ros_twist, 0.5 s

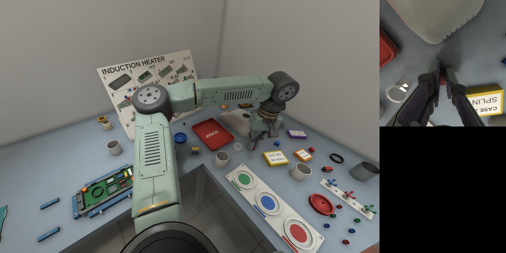R 504 -392 27, 0 0 -100, -37 -93 0, 9. Base. Camera 234 -27 468, 69 -24 -68, -32 -95 0

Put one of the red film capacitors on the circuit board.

twist: {linear: {x: 0.000, y: 0.014, z: 0.064}, angular: {x: 0.00, y: 0.00, z: 0.08}}
gripper: {position: 0.007}
cmd_vel: {linear: {x: 0.000, y: 0.000}, angular: {z: 0.000}}
